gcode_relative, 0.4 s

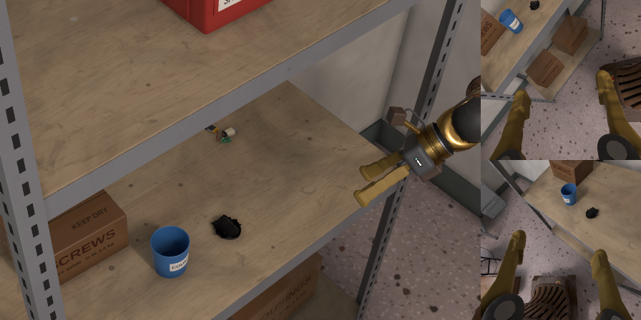R 332 -304 935, 73 16 -66, -20 -88 -43, 100. L 405 86 816, 21 -71 -68, -98 -11 -18, 100. Camera 567 597 1953, -1 -68 -74, -100 -4 6

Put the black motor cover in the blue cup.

T1 G91 G1 X-0.7 Y0.2 Z-24.9
T2 G91 G1 X-0.1 Y0.0 Z-25.2
